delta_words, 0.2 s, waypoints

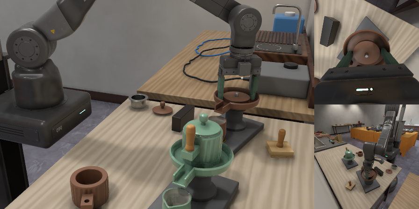R 240 389 950, 0 100 -1, 99 0 12, 88. Base. Camera 1310, 0 40 91, 100 -1 0

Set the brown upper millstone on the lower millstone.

R left 1 up 10 near 1 B500500500
